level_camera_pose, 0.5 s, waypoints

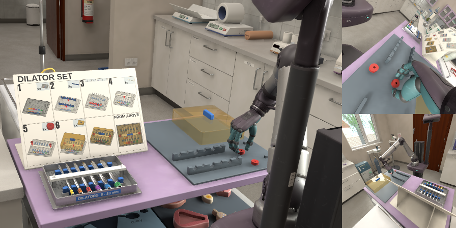R 310 648 1376, 0 100 0, -88 0 -47, 33, tips 15 23 124, 23 70 125, 6 71 125, -10 40 66, -21 39 60. Base. Camera 679, 3 36 93, 100 -8 0
R577662594500600500412500453033t500500500i500500500m500500500r500500500l500500500 B500500500

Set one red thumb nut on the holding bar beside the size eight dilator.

R577664594500600500412500453025t500504500i500496500m500495500
